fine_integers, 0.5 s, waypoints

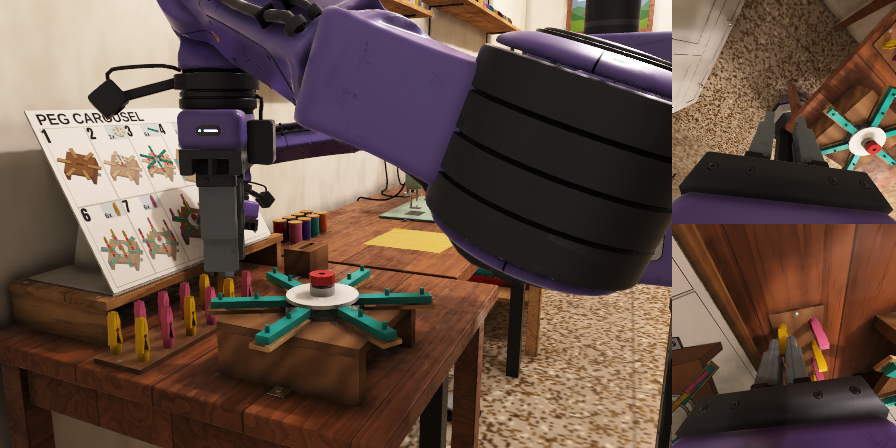R 627 -14 63, 2 24 -97, -100 7 0, 11. L 353 376 217, 0 0 -100, 41 -91 0, 28. Base. Camera 69 793 346, 38 -90 -21, -92 -39 -1
62686,-1447,6340,-20154,21529,2476,1102,35305,37592,21727,-30704,-6611,-18,2759,0,0,0

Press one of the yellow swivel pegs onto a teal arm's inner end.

55148,2733,19277,-23624,18130,2869,42,35291,37572,21752,-30703,-6612,-20,2759,2,-6,2
